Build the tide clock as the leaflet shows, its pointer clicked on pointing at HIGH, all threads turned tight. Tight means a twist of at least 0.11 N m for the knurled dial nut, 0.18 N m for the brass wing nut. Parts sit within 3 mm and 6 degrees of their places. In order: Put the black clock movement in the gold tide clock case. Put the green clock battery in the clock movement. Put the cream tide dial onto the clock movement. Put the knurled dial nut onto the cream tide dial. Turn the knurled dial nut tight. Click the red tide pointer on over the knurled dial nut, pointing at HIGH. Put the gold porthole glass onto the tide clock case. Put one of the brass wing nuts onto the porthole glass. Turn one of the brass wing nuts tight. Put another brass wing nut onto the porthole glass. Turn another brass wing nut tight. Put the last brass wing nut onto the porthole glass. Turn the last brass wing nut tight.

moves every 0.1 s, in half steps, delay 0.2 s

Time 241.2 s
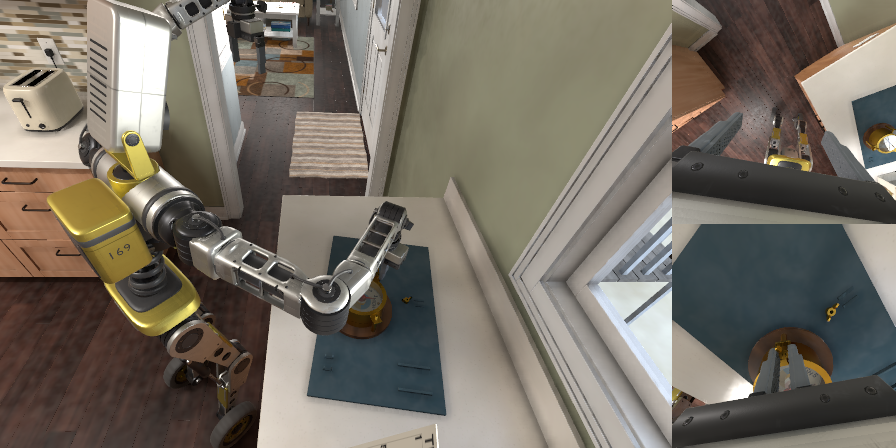C544 R539685398500600500577500437013e502628336 L439593516500600500575500434110e382571486

R497500500500610500500
R497500500500610500500
R497500500500610500500
R497500500501610501500
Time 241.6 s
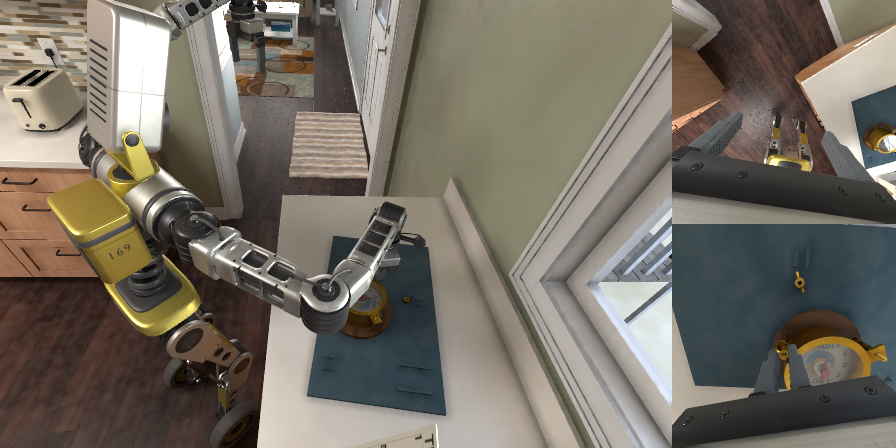C544 R539685398501600500507500400013e502628336 L439593516500600500575500434110e382572486

R499500501501610501500
R499500501500610500500
R499500501500610500500
R499500501500610500500
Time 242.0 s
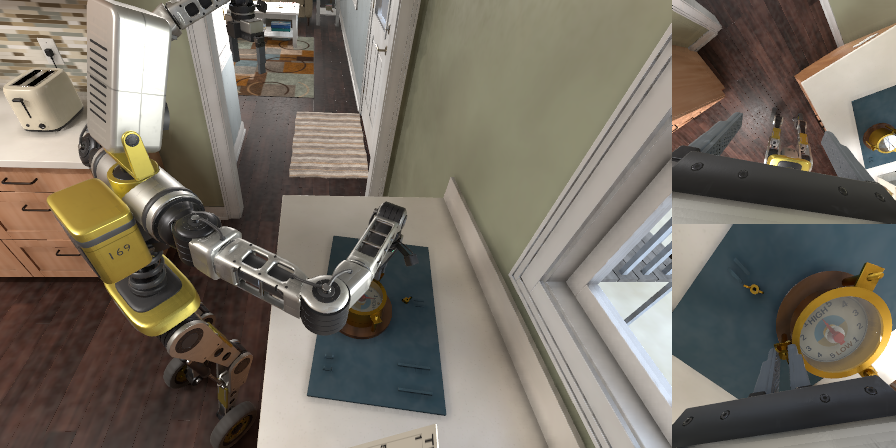C544 R539685398500600500432500426013e501628336 L439593516500600500575500434110e382572486

R499500501501610501500
R499500501501604501500
R499500501500566500500
R499500501500522500531
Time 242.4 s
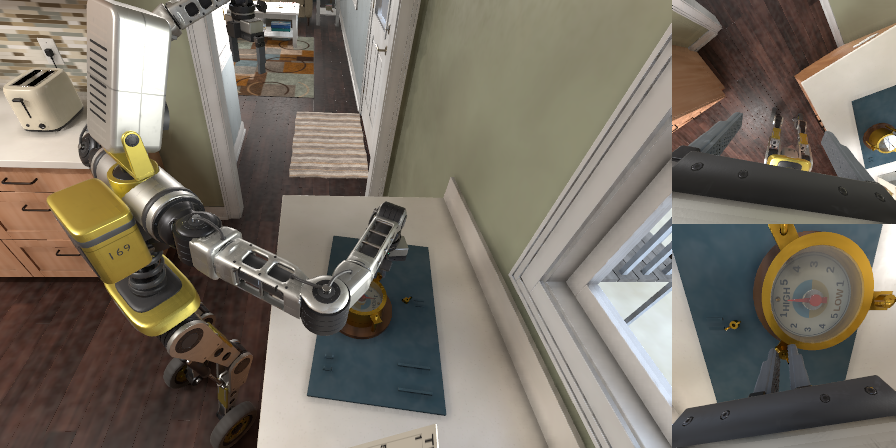C544 R539685398500600500400500498013e502628336 L439593516500600500575500434110e382572486

R499500501500492500500e500492500 Le500502500
R499500501500472500500
R499500501500442500500
R499500501501412501500
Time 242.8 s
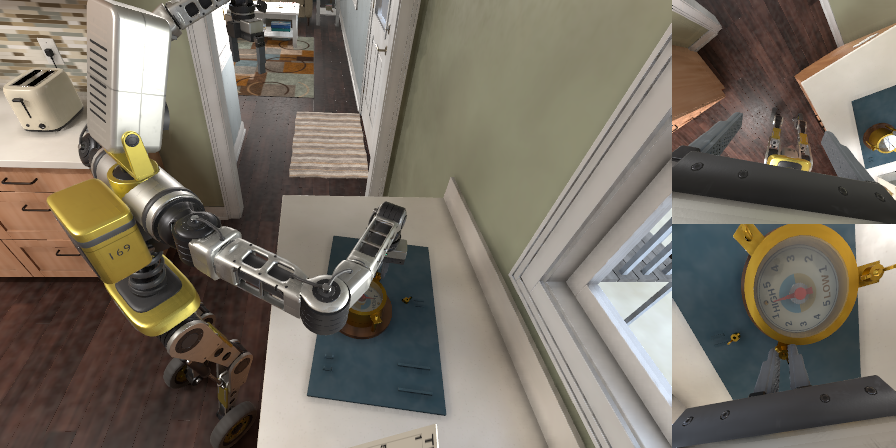C544 R539685398500600500401500512013e502628336 L439593516500600500575500434110e382572486

R499500501501398501500
R501500499500398500500
R501500499499398499500
R500500500500398500500
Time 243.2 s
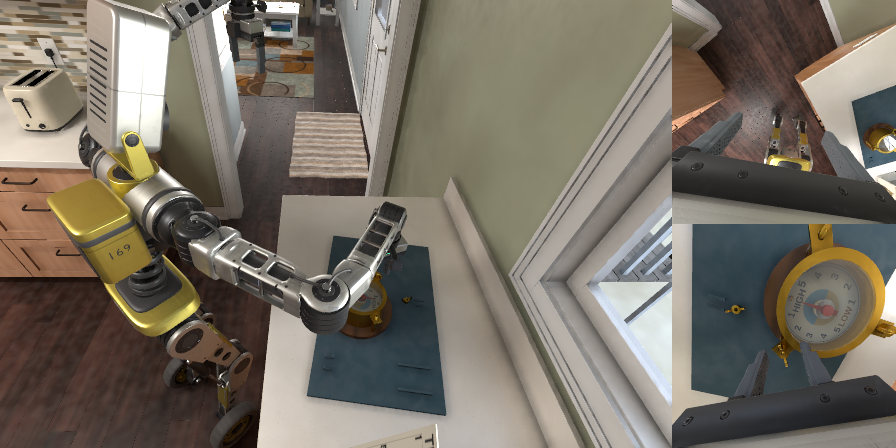C544 R538685398500600500413500451044e502628336 L438593516500600500575500434110e382572486

R500500500500398500500
R500500500500398500500
R500500500500398500500
R500500500500398500500
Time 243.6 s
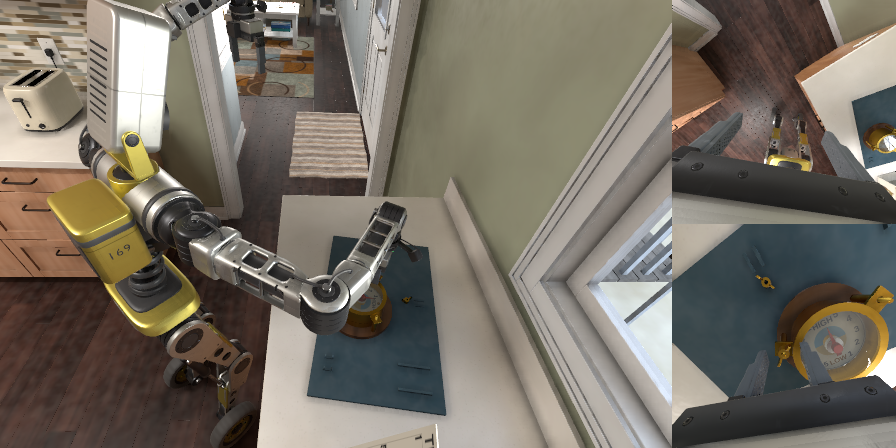C544 R539685398500600500469500405044e502628336 L439593516500600500575500434110e382572486

R500500500500398500500
R500500500500398500500e500492500 Le500502500
R500500500500398500500
R501498501501398499500
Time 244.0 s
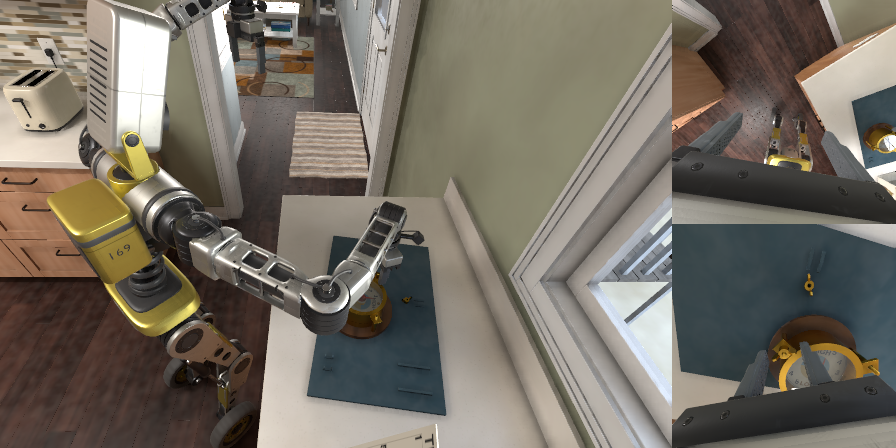C544 R538685398500600500543500410044e502629336 L439593516500600500575500434110e382572486

R500500500500398500500
R500500500500398500500
R500500500500398500500
R500500500500398500500
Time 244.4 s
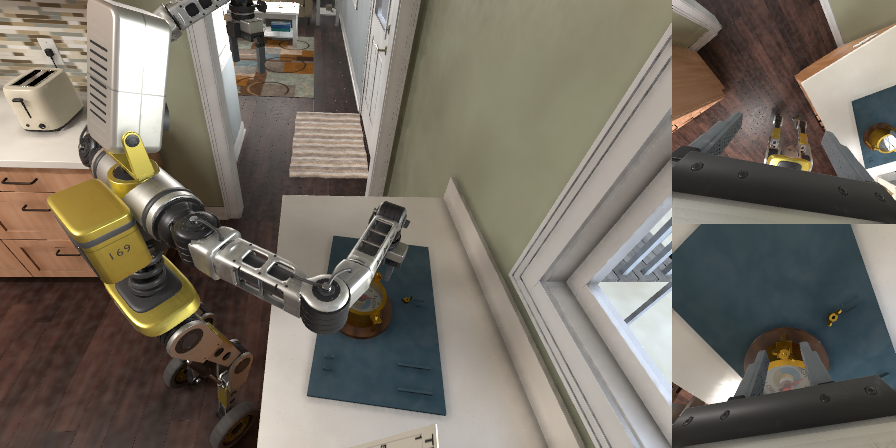C544 R539685398500600500593500464044e502628336 L439593516500600500575500434110e382572486

R500500500500398500500
R500500500500406500500
R500500500500440500500
hold
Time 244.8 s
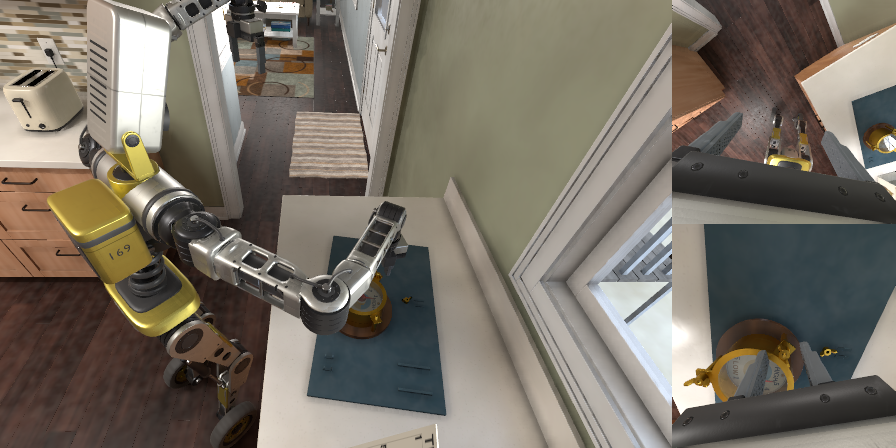C544 R539685398500600500593500537044e502628336 L439593516500600500575500434110e382572486

hold
R500500500500500500463
hold
hold
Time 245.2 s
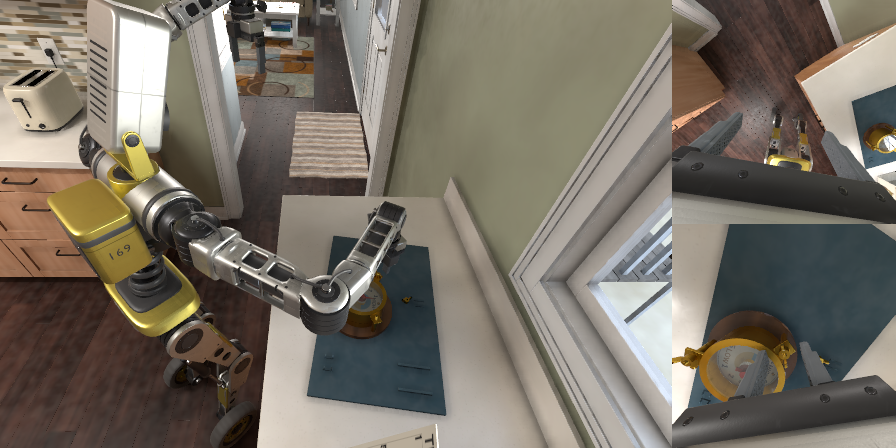C544 R538685398500600500585500553040e502628336 L439593516500600500575500434110e382572486

hold
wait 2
R500500500499544501500
R500500500500586500500
R500500500500602500500
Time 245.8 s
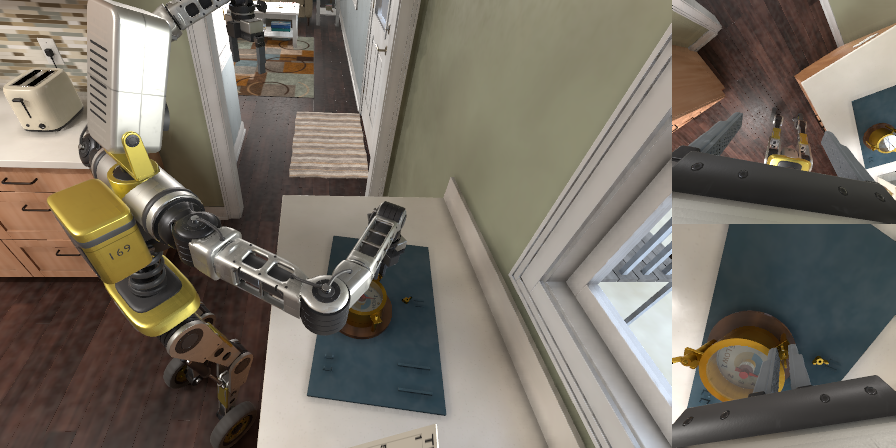C544 R539685398500600500586500550014e502628336 L439593516500600500575500434110e382572486

R500500500500604500500
R499500499500606500500e501494499
R499500499500606500500 Le500498497
R499500499500604500500
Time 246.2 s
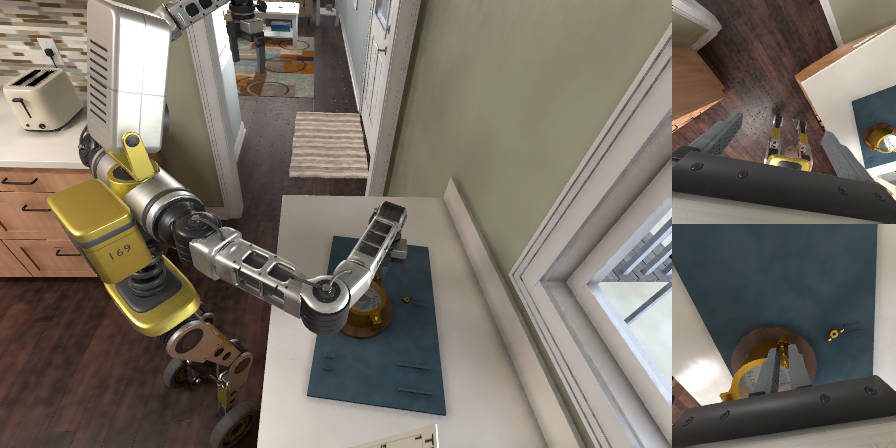C544 R539685398500600500597500477014e502629336 L439593516500600500575500434110e382572486

R499500499500604500500
R499500499500604500500
R499500499500606500500e500494500
R497500500500606500500 Le500500500
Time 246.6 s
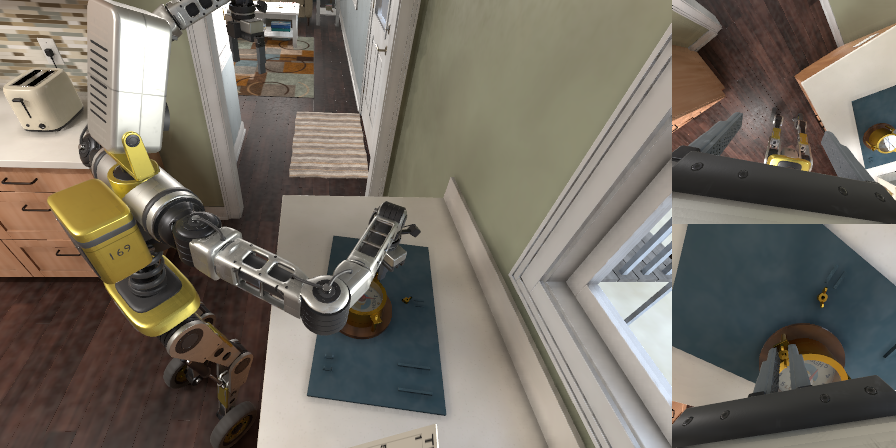C544 R539685398500600500554500416014e502628336 L439593516500600500575500434110e382572485

R497500500500604500500
R497500500501604501500e501498499
R499500501501604501500 Le500500500
R499500501500604500500
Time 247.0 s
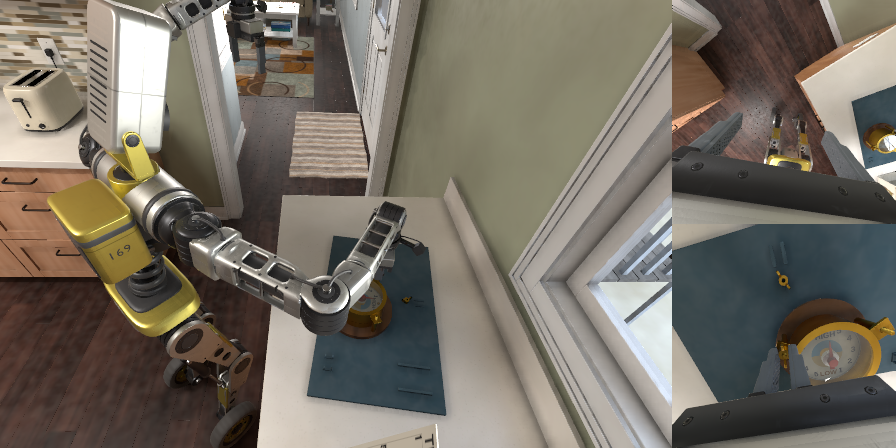C544 R539685398501600500480500402014e502629336 L439593516500600500575500434110e382572485

R499500501500604500500
R499500501501606501500
R499500501501606501500e500494500
R499500501500604500500 Le500500500
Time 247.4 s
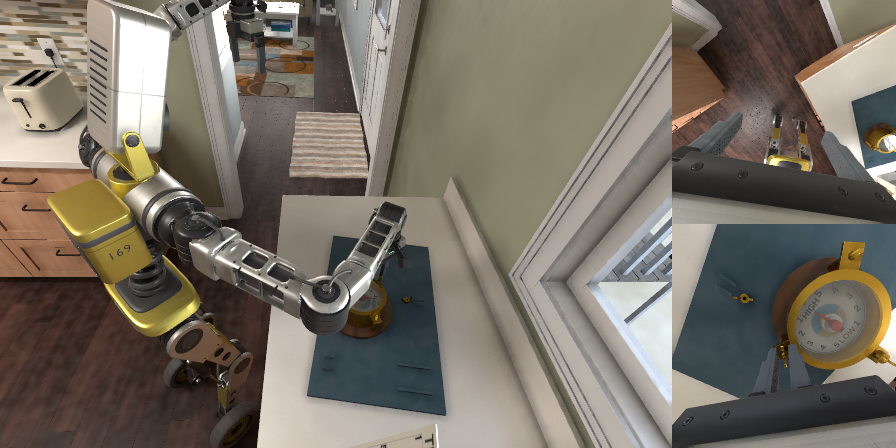C544 R539685398500600500417500444014e502628336 L439593516500600500575500434110e382572485

R499500501500598500500
R499500501500562500500
R499500501500520500530
R499500501500492500500
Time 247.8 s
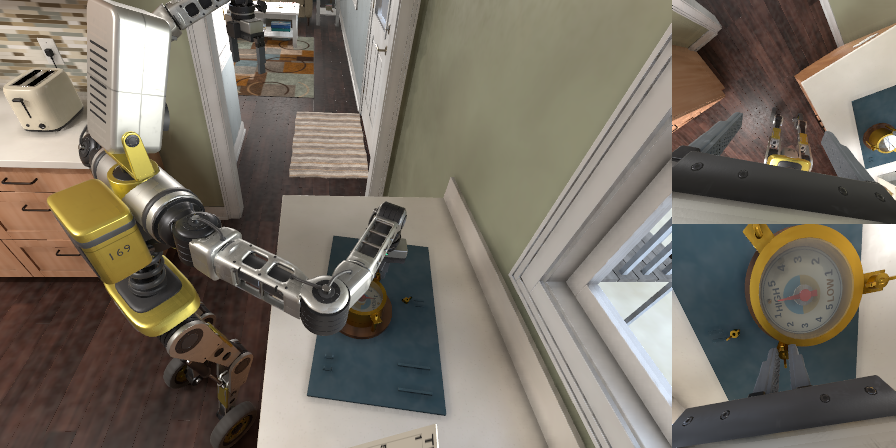C544 R539685398500600500401500513014e502629336 L439593516500600500575500434110e382572485

R500500500500472500500
R501500499500438500500e500492500 Le499500499
R501500499500406500500
R503498500501392501500
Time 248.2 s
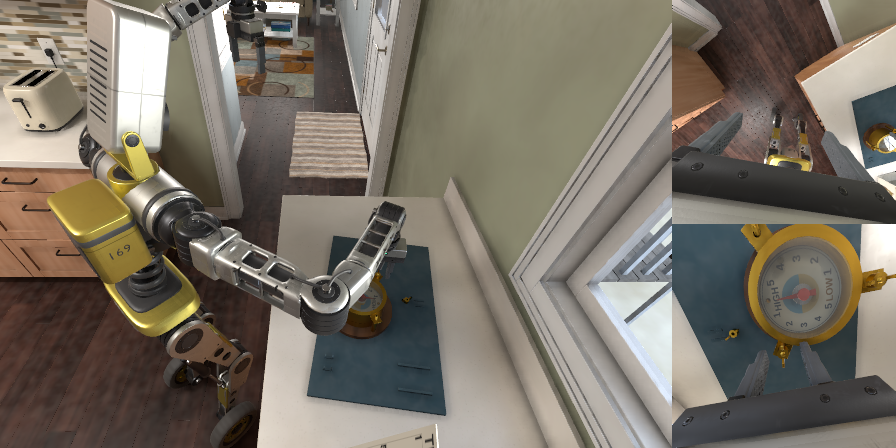C544 R538685398500600500400500501044e502629336 L439593516500600500575500434110e382572485

R500502500499388501500
R500500500500386500500
R500500500500386500500
R500500500500388500500
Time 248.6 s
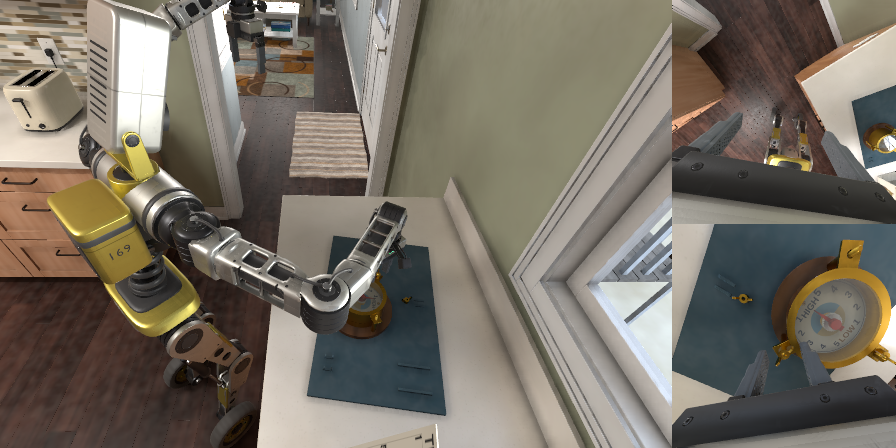C544 R539685398500600500429500429044e502628336 L439593516500600500575500434110e382572485

R500500500500388500500
R500500500500388500500
R500500500500388500500
R500500500500386500500
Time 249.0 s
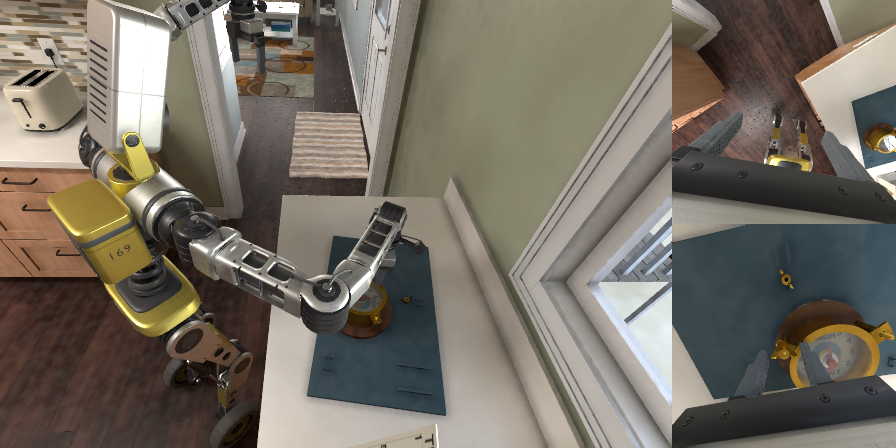C544 R539685398500600500504500400044e502628336 L439593516500600500575500434110e382572485

R500500500500386500500e500496497
R500500500501388501500
R500500500501388501500
R500500500500388500500
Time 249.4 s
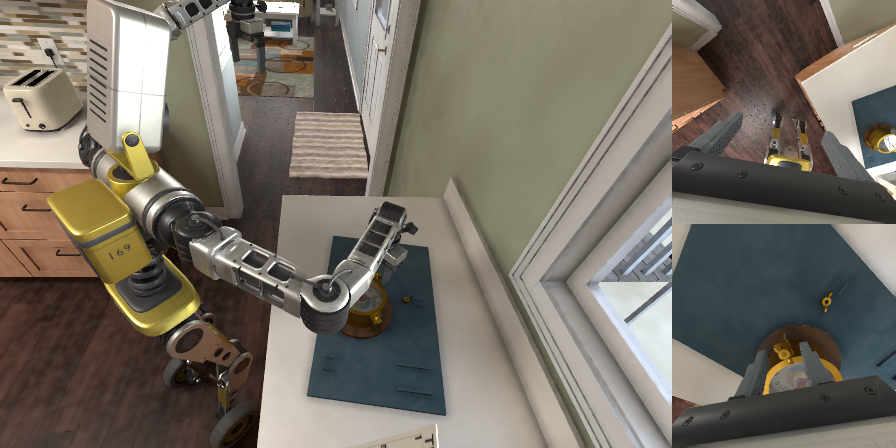C544 R539685398500600500577500436044e502628336 L439593516500600500575500434110e382571485

R500500500501388499500
R500500500500388500500
R500500500500386500500
R500500500500386500500
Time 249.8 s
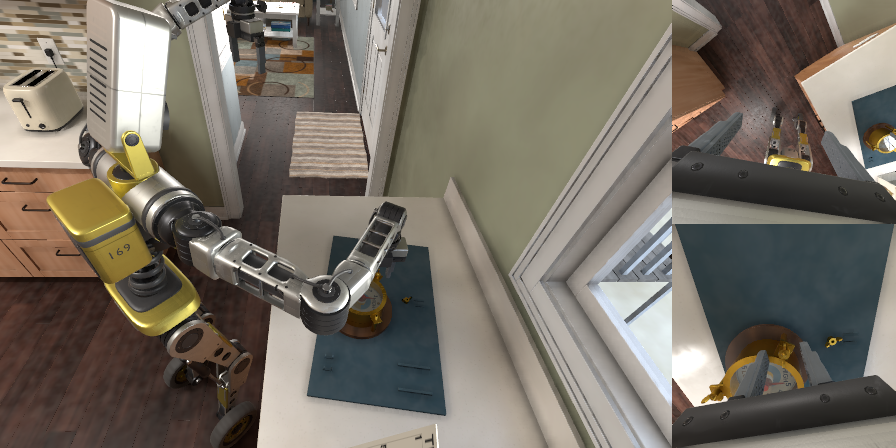C544 R539685398500600500599500514044e502628336 L439593516500600500575500434110e382571485

R500500500500388500500e500494500 Le500502500
R500500500500388500500
R500498500500388500500
R499500499500388500500
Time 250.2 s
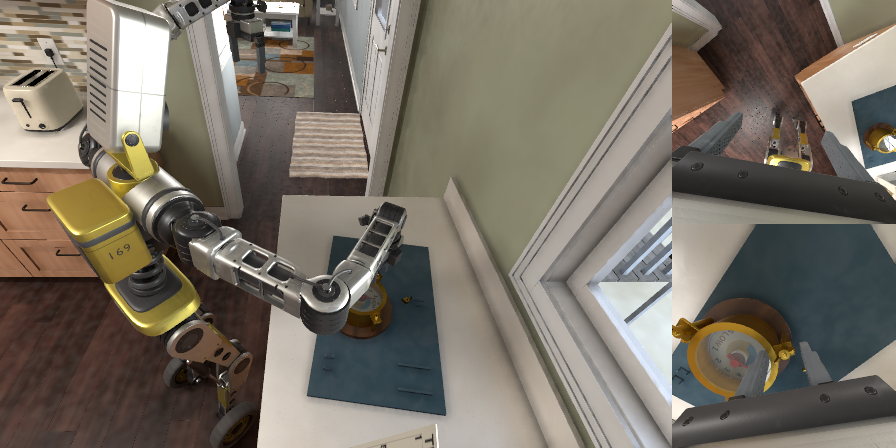C544 R539685398500600500557500582044e502628336 L439593516500600500575500434110e382571485

R500500500500388500500
R500500500500386500500
R500500500500394500500
R500500500500434500500
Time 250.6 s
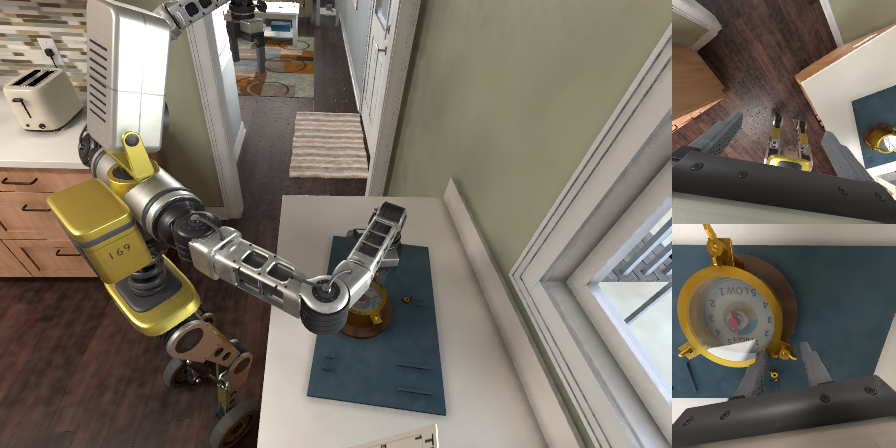C544 R538685398500600500477500597044e501628336 L439593516500600500575500434110e382571486

R500500500500476500500
hold
R500500500500500500463
hold
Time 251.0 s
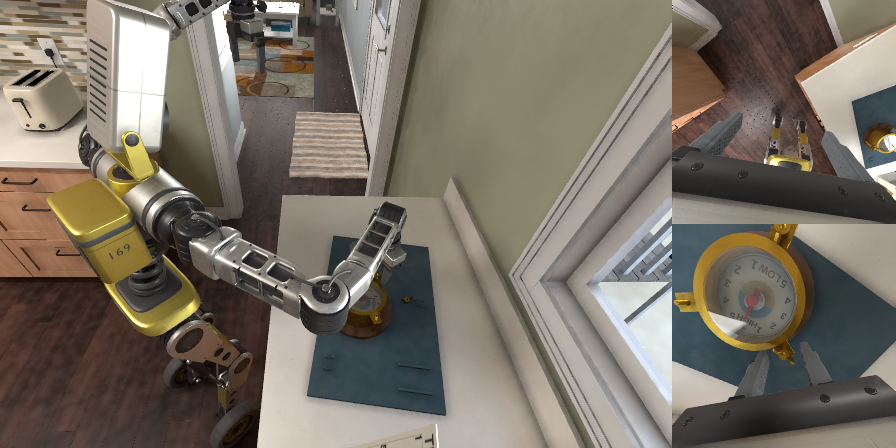C544 R538685398500600500441500580044e501628336 L439593516500600500575500434110e382571486

hold
hold
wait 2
R500500500500546500500
R500500500500592500500
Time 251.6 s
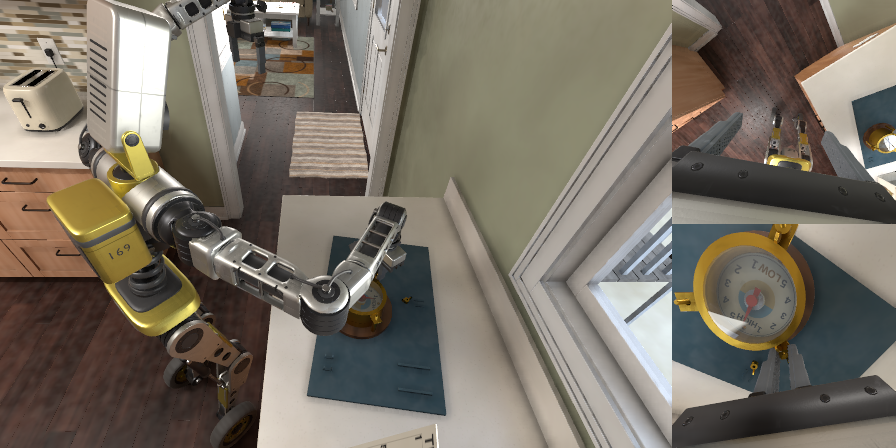C544 R539685398500600500441500580013e501628336 L439593516500600500575500434110e382571486

R500500500500610500500
R500500500500612500500e501494501 Le500502500
R500500500500612500500
R500500500500612500500
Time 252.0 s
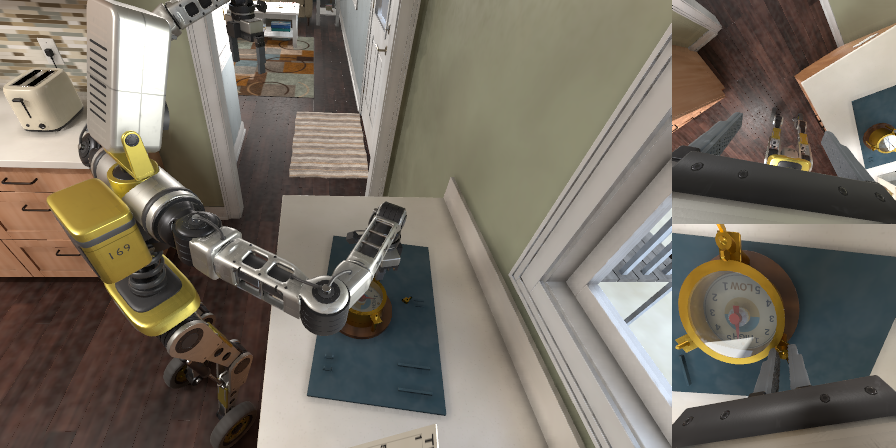C544 R539685398500600500490500599013e501629336 L439593516500600500575500434110e382571486

R500500500500612500500
R500500500500612500500
R500500500500612500500
R500500500500612500500
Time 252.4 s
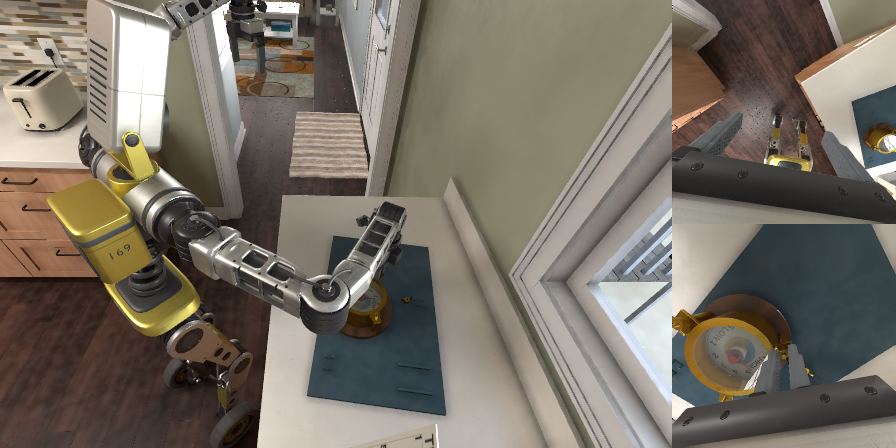C544 R539685398500600500566500575013e502628336 L439593516500600500575500434110e382572486

R500500500500610500500
R500500500500610500500
R500500500500612500500
R500500500500612500500e500494500 Le500502500
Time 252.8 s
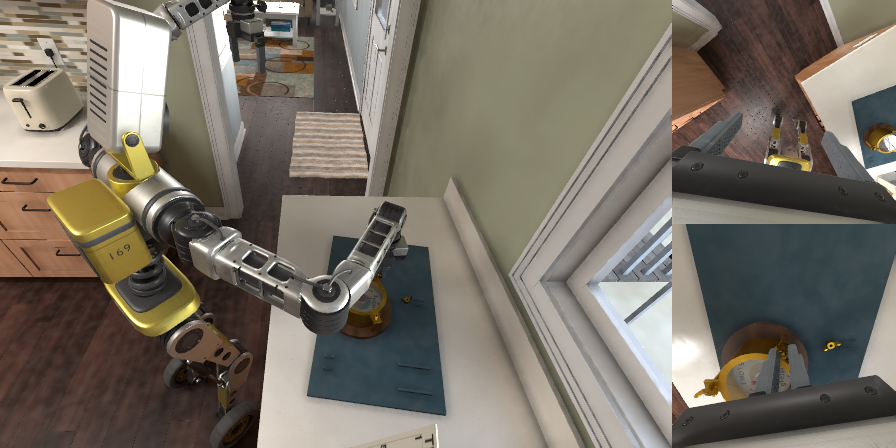C544 R539685398500600500600500503013e502628336 L439593516500600500575500434110e382572486

R499500499500612500500
R499500499500612500500
R499500499500612500500
R500500500500612500500
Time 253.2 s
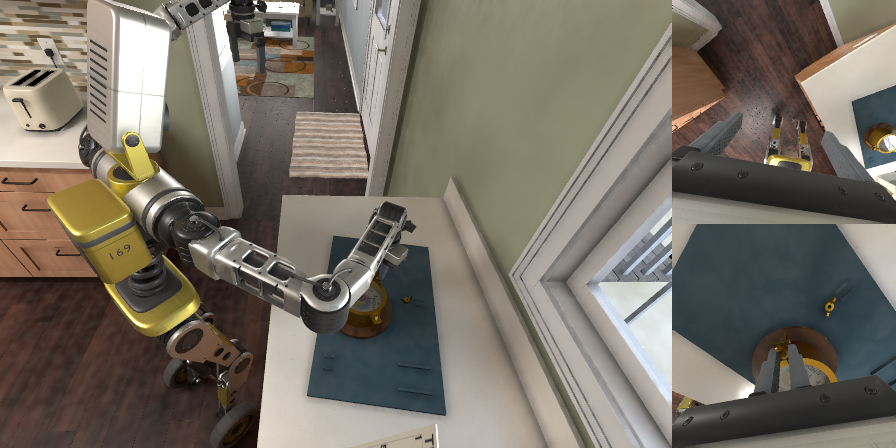C544 R539685398500600500570500429013e502628336 L439593516500600500575500434110e382572486

R500500500500612500500
R500500500500612500500
R500500500500612500500
R500500500500606500500
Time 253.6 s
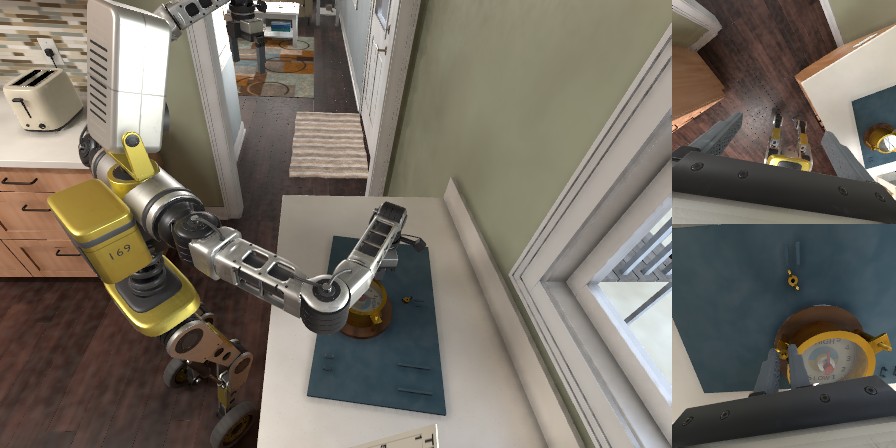C544 R539685398500600500495500400013e502628336 L439593516500600500575500434110e382572486

R500500500500568500500
R500500500500528500500
hold
hold
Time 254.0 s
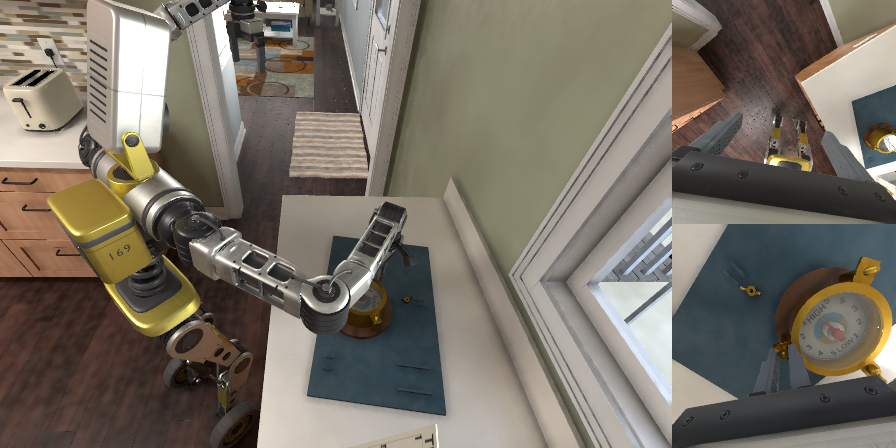C544 R539685398500600500434500425014e502629336 L439593516500600500575500434110e382572486

hold
R500500500500504500530
hold
hold
hold
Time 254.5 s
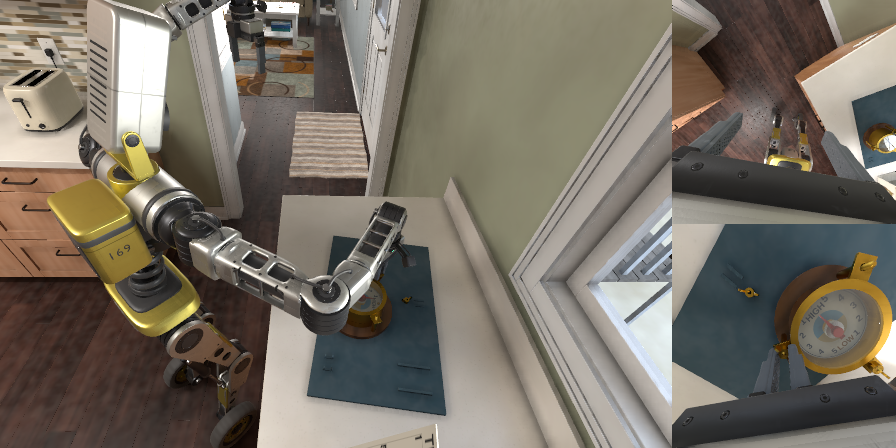C544 R539685398500600500432500426018e502629336 L439593516500600500575500434110e382572486

hold
hold
R500482500
R504466499500496500486
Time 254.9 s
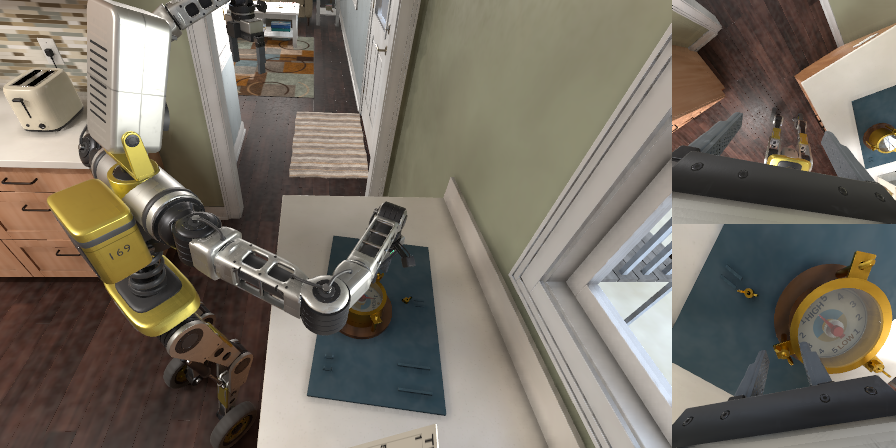C544 R539685398500600500431500427044e502629336 L439593516500600500575500434110e382572486

R523462493500472500500e501488504
R543474485500446500500e505488512 Le500500500
R560502480500422500500
R569528478500408500500
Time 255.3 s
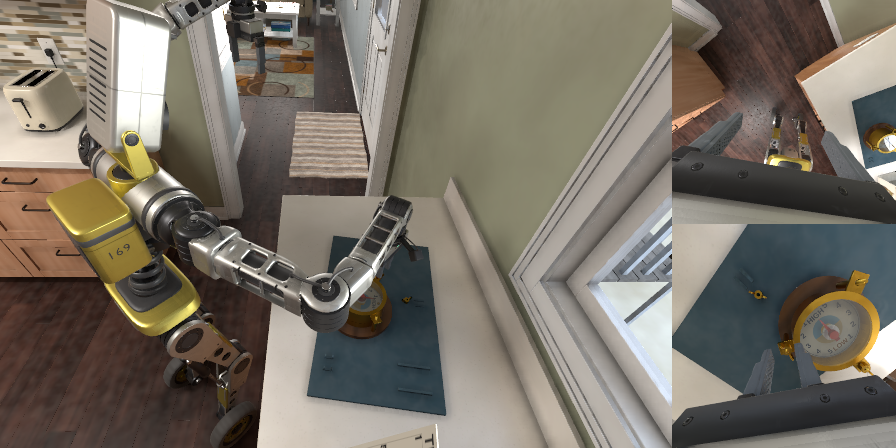C544 R542679397500600500442500419030e502627336 L438593516500600500575500434110e382571486

R569544478500402500500
R562552479500404500500
R543560485501426499500
R524562494500454497500
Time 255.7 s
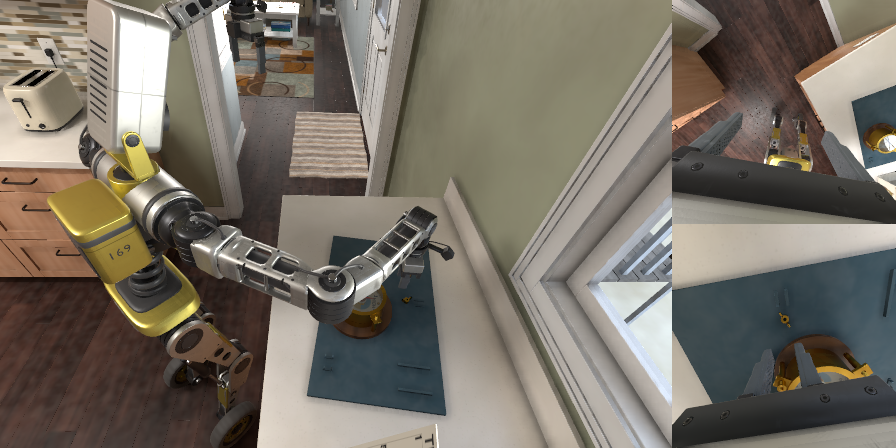C544 R556685392499600500505500400030e504628341 L439593516500600500575500434110e382572486

R510542496500480497500
R503518500
R500504500500500500500
R500502500
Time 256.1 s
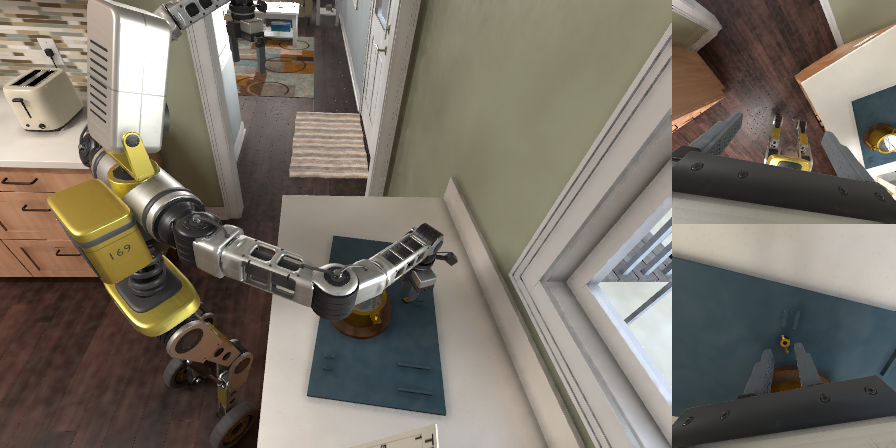C544 R561695390500600500534500406030e506630345 L439593516500600500575500434110e382572486

hold
hold
hold
R501516499
R503532497500498500500
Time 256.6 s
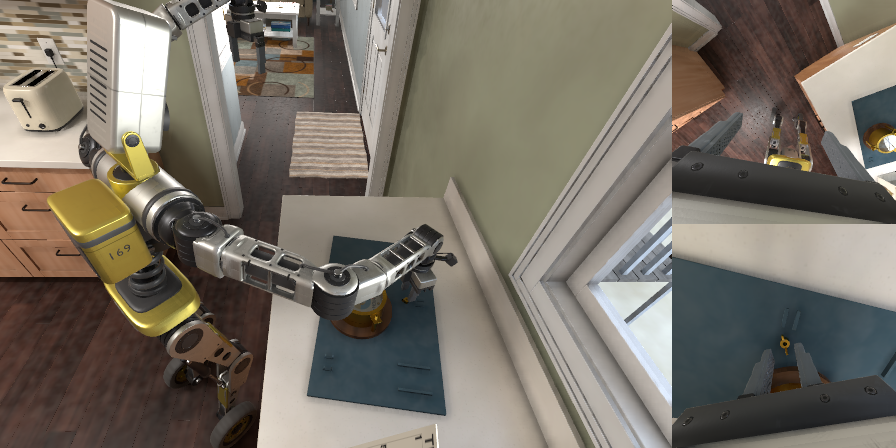C544 R561695390500600500534500406030e506631345 L439593516500600500575500434110e382572486

R503536497
R501526499
R499516501
R500508503
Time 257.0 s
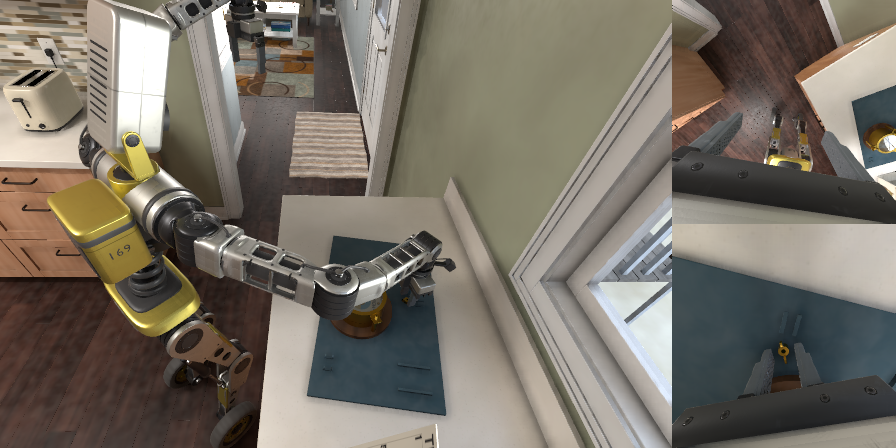C544 R561701390500600500534500406030e506632346 L439593516500600500575500434110e382572486

R501504501
hold
hold
R500500500500500500477
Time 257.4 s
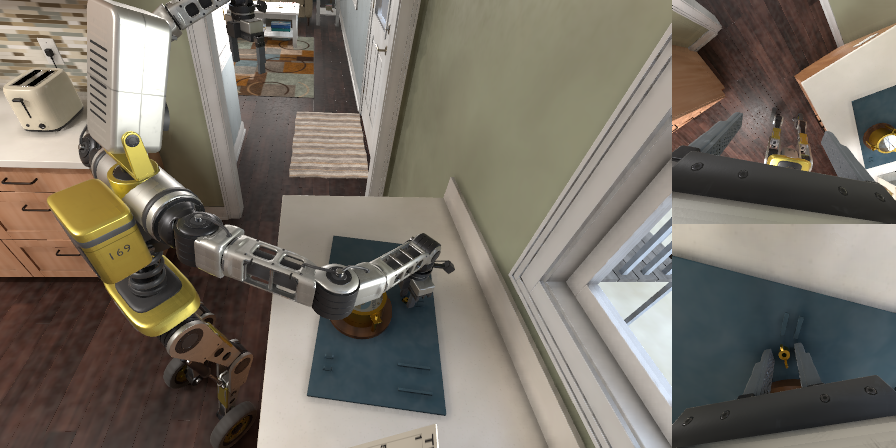C544 R561703390500600500534500406030e506633346 L439593516500600500575500434110e382572486

hold
hold
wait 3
R500484500
R499468499500492500500
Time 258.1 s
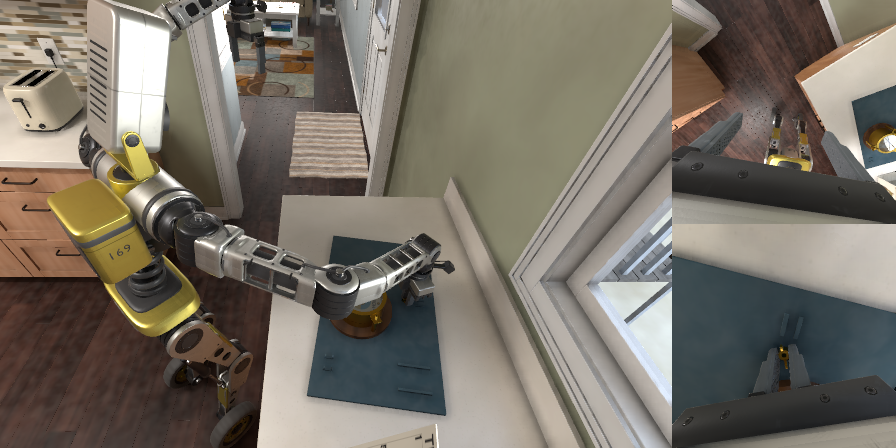C544 R561703390500600500534500406014e506633346 L439593516500600500575500434110e382572486

R495452494500462500500
R488444490500430500500
R484444482500410500500
R480454478500400500500
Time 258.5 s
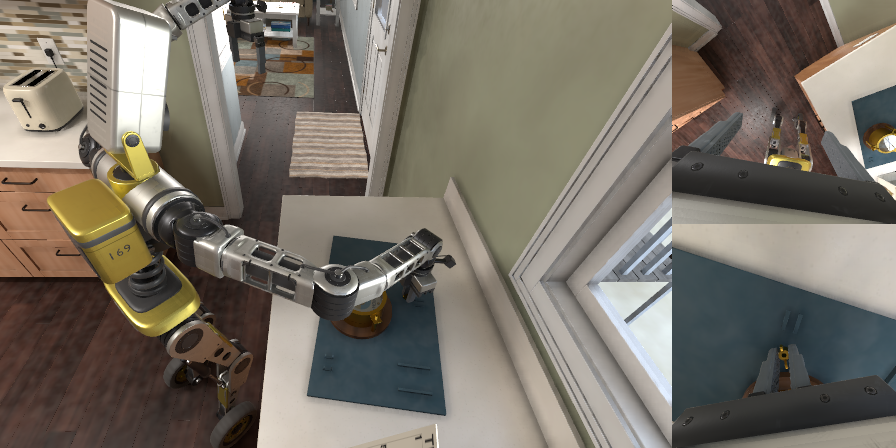C544 R561697390500600500545500411014e506631345 L439593516500600500575500434110e382572486

R476460476500398500500
R471464475500396500500
R472464472500396503500
R472468472499396501500
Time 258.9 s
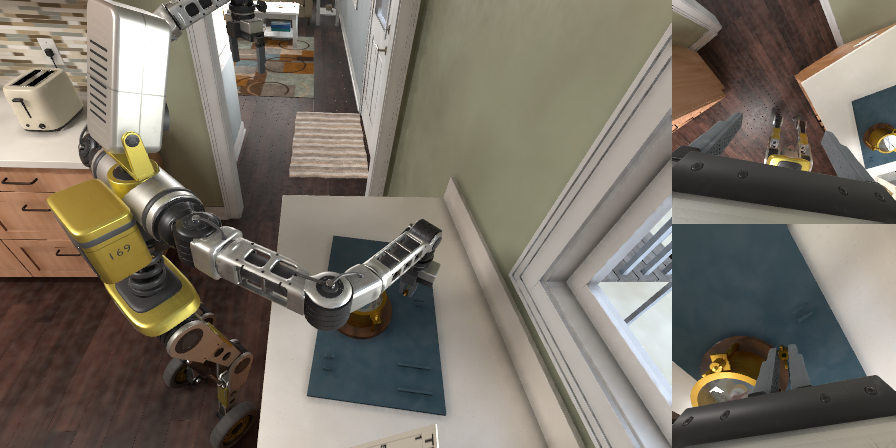C544 R556686386501600500592499462014e502629337 L439593516500600500575500434110e382572486

R470470470500396500500
R469472469500396500500
R468472467500396503500
R466474469499396501500
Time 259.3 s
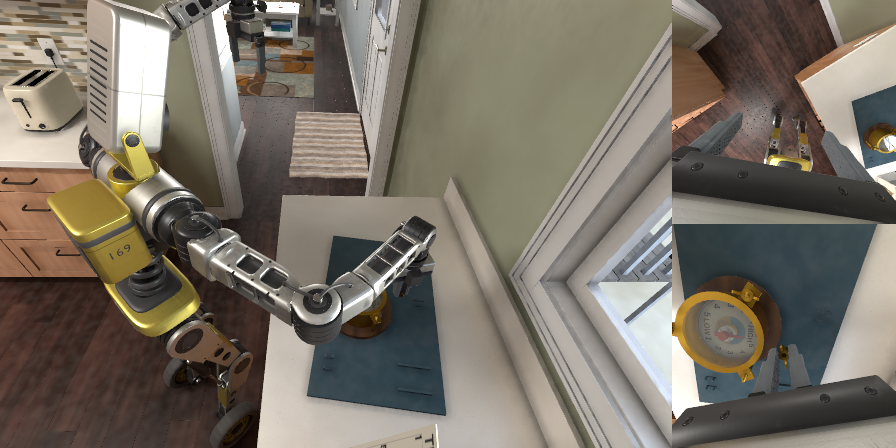C544 R550679380501600500593499537014e498628330 L439593516500600500575500434110e382572486

R467474470500396500500
R468474467500396500500e473506470 Le499500499
R466476466499396501500
R468482467499402501500
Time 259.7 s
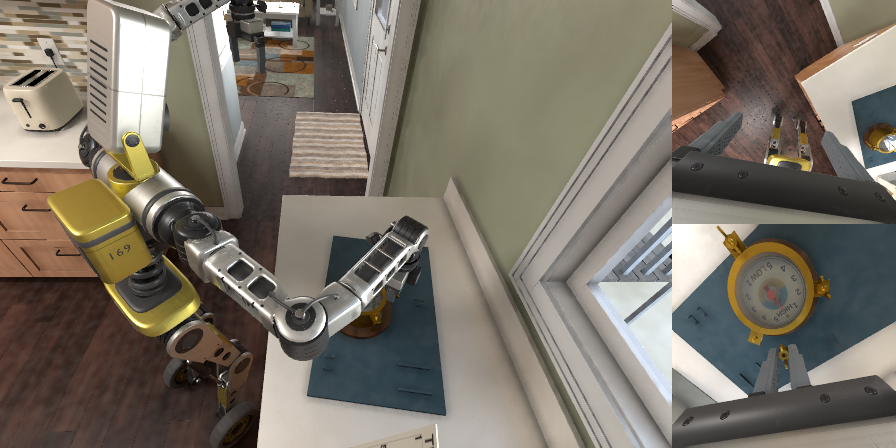C544 R543673373501600500541500591014e492627322 L439593516500600500575500434110e382572486

R472512472499430501500
R478536479501460501500
R488534490501482501500
R497516497500494500500
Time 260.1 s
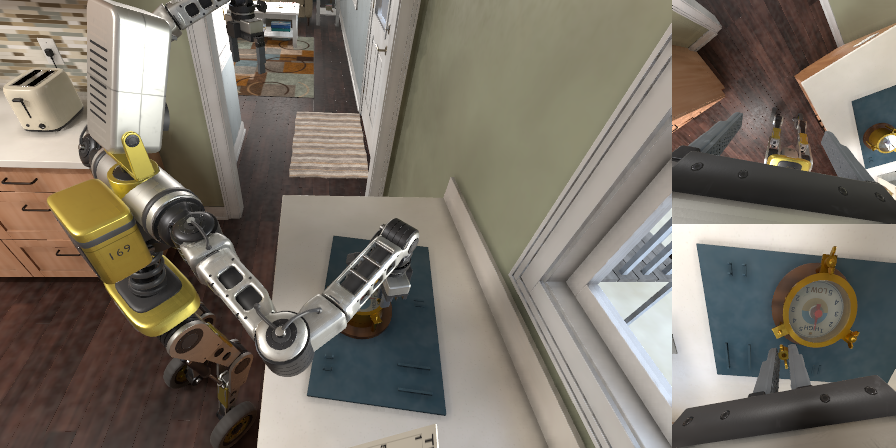C544 R536671366500600500476500597014e486628316 L438593516500600500575500434110e382572485

hold
R501502501
hold
hold
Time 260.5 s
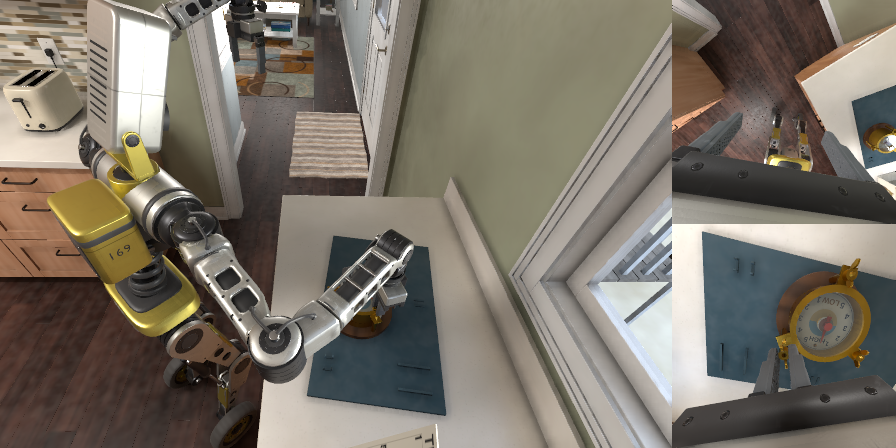C544 R535676365500600500468500595014e484628314 L439593516500600500575500434110e382572485

hold
R500512500
R500522500
R500526500
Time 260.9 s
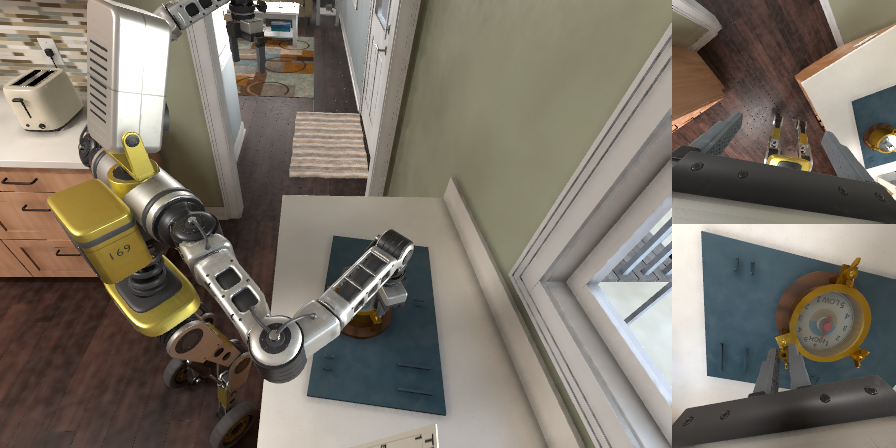C544 R535676365500600500468500595014e484628314 L439593516500600500575500434110e382572485

R500524500
R500520500
R500518500
R500516500
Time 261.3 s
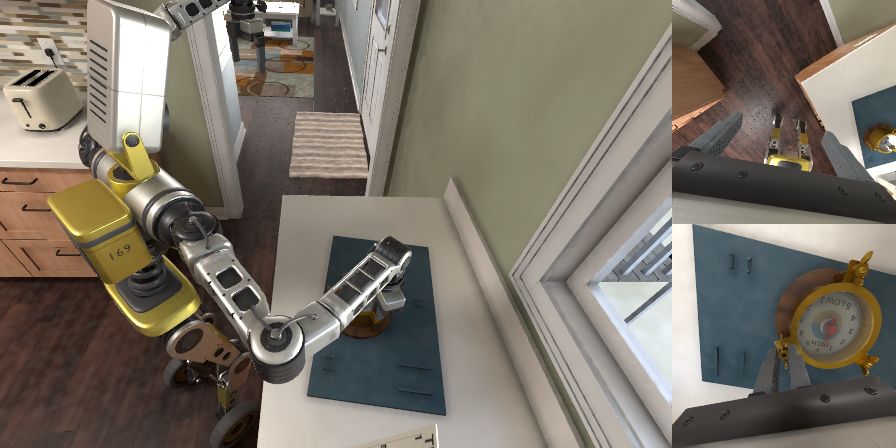C544 R535681365500600500468500595014e484628314 L439593516500600500575500434110e382572485

R500516500
hold
hold
R500502500
